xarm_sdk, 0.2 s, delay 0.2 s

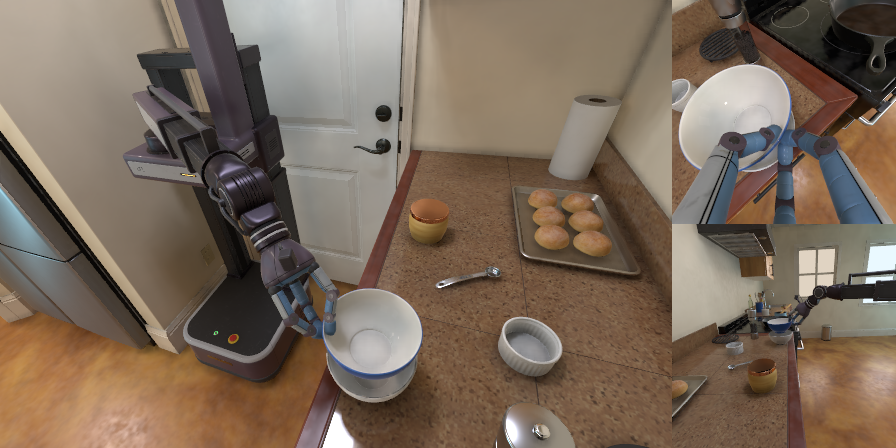R 511 708 1059, 40 62 -67, 40 -78 -48, 2, tips 0 -11 147, 1 2 144, -10 8 143. Camera 754 858 1477, -73 -32 -61, -35 93 -8
arm.set_servo_cartesian([511.2, 707.9, 1059.1, -144.3, -34.3, 5.0])
arm.set_gripper_position(11)
arm.move_thumb(0.0, -11.2, 146.6)
arm.move_index(1.5, 2.4, 144.0)
arm.move_middle(-10.3, 7.6, 143.5)

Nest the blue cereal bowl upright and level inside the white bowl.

arm.set_servo_cartesian([511.4, 708.7, 1017.3, -144.4, -34.2, 5.0])
arm.set_gripper_position(101)
arm.move_thumb(1.0, 17.7, 125.7)
arm.move_index(-8.5, -17.6, 130.9)
arm.move_middle(-5.1, -11.2, 135.5)
